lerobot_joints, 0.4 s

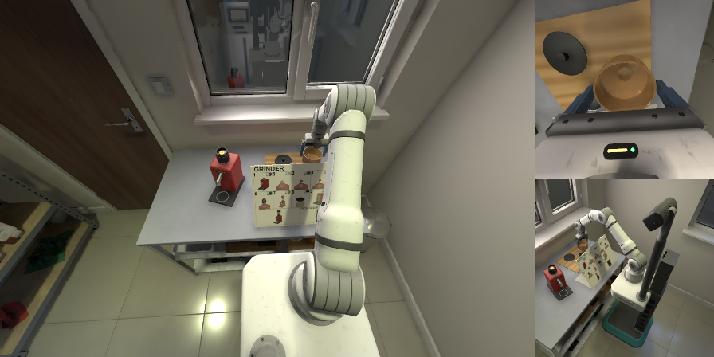R joints 12 51 80 0 49 -8, 683 -133 929, -1 0 -100, -7 -100 0, 110. Torso joints 575. Base. Camera 0 146 1600, 62 -3 -79, -5 -100 0
{"j1.pos": 12.0, "j2.pos": 51.0, "j3.pos": 80.3, "j4.pos": -0.2, "j5.pos": 49.1, "j6.pos": -7.8, "grip.pos": 100, "t1.pos": 575.5, "forward.pos": 0.0, "left.pos": 0.0, "turn_left.pos": 0.0}

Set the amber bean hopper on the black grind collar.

{"j1.pos": 12.0, "j2.pos": 51.6, "j3.pos": 80.3, "j4.pos": -0.2, "j5.pos": 48.4, "j6.pos": -7.8, "grip.pos": 100, "t1.pos": 575.5, "forward.pos": 0.0, "left.pos": 0.0, "turn_left.pos": 0.0}
